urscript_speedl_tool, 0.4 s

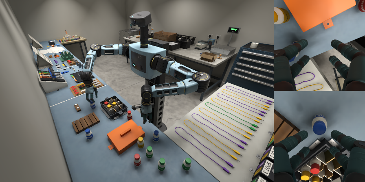R -392 659 836, 0 100 0, 11 0 99, 42, tips 19 -29 131, 19 29 131, -19 29 131, -19 -28 131. L 42 638 585, -1 100 1, -20 -1 98, 43, tips 19 29 131, 19 -30 131, -19 -29 131, -19 29 131. Base. Camera 768, -2 57 82, 100 3 0

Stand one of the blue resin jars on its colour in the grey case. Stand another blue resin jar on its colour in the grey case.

speedl(in_tool([0.000, 0.000, 0.000, 0.00, 0.00, 0.00]), a=5) # right
rq_move(159) # right
set_thumb([0.000, 0.000, 0.000]) # right
set_index([0.000, 0.000, 0.000]) # right
set_middle([0.000, 0.000, 0.000]) # right
set_ring([0.000, 0.000, 0.000]) # right
speedl(in_tool([-0.132, -0.148, 0.033, -0.01, 0.00, 0.50]), a=5) # left
rq_move(158) # left
set_thumb([0.000, 0.000, 0.000]) # left
set_index([0.000, 0.000, 0.000]) # left
set_middle([0.000, 0.000, 0.000]) # left
set_ring([0.000, 0.000, 0.000]) # left
set_base([0.000, 0.000, 0.000])
